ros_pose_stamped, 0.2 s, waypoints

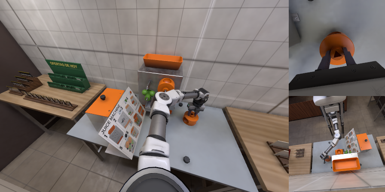R 839 -238 78, 0 -1 -100, 15 -99 1, 40. Base. Camera 252 21 716, 74 19 -65, 24 -97 0
pose: {position: {x: 0.8388, y: -0.2379, z: 0.0781}, orientation: {x: 0.997, y: 0.075, z: 0.000, w: 0.003}}
gripper: {position: 0.0397}
base: {forward: 0.0000, left: 0.0000, turn_left: 0.000}

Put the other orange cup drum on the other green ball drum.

pose: {position: {x: 0.8391, y: -0.2383, z: 0.0784}, orientation: {x: 0.997, y: 0.074, z: 0.001, w: 0.003}}
gripper: {position: 0.0287}
